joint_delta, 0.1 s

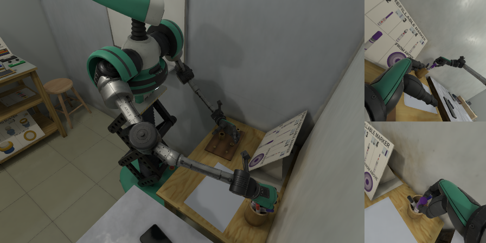R joints 65 31 -57 43 89 -49 -15, 677 -232 189, -6 32 -94, 96 27 3, 9, tips 18 29 124, 17 61 126, 6 45 63, -10 43 56, -22 42 51. L joints 8 29 -34 79 -18 39 130, 454 48 157, 1 -100 6, -99 -2 -11, 96, tips 15 12 123, 21 -101 126, 4 -106 125, -12 -107 122, -28 -104 102. Torso joints 319. Base. Camera 588 -732 916, -33 68 -66, 89 45 1

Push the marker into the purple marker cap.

R494491504485502507486491t502522493i502479492m500500500r500500500l500500500 Lt500500500i500496498m500499500r500500500l500500500 B500500500
